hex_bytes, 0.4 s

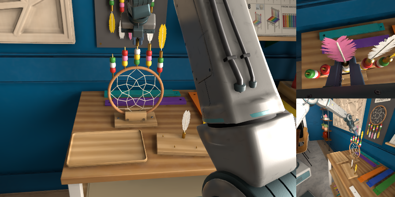R -27 236 876, -2 79 62, 100 -1 4, 12. Base. Camera 590, 2 48 88, 100 -5 0

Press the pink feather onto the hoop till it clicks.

7C780684C800800800FFF800800800
